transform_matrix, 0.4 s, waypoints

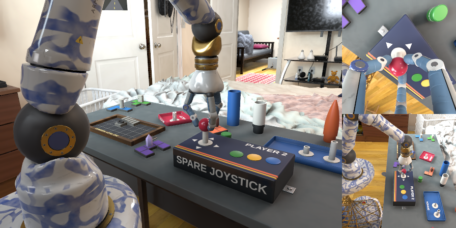R 412 -179 120, 1 1 -100, -7 -100 -1, 31, tips 0 -24 146, 20 7 145, -17 18 146. Base. Camera -249 -310 367, 90 31 -31, 32 -95 -4
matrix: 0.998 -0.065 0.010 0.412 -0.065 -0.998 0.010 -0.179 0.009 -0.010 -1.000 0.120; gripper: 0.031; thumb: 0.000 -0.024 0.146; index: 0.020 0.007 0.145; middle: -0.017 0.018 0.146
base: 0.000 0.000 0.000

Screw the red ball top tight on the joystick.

matrix: 0.978 -0.208 0.003 0.410 -0.208 -0.978 0.014 -0.178 0.000 -0.014 -1.000 0.120; gripper: 0.016; thumb: 0.000 -0.013 0.142; index: 0.006 0.010 0.141; middle: -0.012 -0.003 0.140
